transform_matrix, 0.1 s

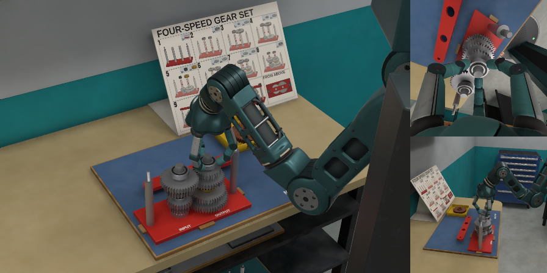R 321 335 152, 0 0 -100, -87 -50 0, 36, tips 0 -27 152, 22 13 151, -23 13 152. Base. Camera -778 336 989, 82 0 -58, 2 -100 2
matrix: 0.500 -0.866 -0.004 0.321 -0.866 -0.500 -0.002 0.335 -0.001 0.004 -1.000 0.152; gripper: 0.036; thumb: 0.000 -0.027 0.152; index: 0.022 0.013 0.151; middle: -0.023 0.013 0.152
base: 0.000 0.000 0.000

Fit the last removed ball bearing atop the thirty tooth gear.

matrix: 0.501 -0.866 -0.004 0.320 -0.866 -0.501 -0.001 0.334 -0.001 0.004 -1.000 0.153; gripper: 0.042; thumb: 0.000 -0.030 0.152; index: 0.025 0.014 0.151; middle: -0.026 0.015 0.152
